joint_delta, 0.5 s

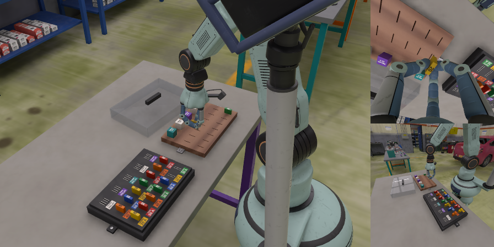R joints 20 7 129 3 38 -113, 321 -124 108, -1 0 -100, 0 100 0, 3, tips 0 -12 145, 5 6 143, -5 6 143. Torso joints 289. Base. Camera -170 766 904, 40 -68 -62, -86 -51 0

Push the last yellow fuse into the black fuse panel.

R290453565463478738543t500535471i465476458m535477458 B500500500
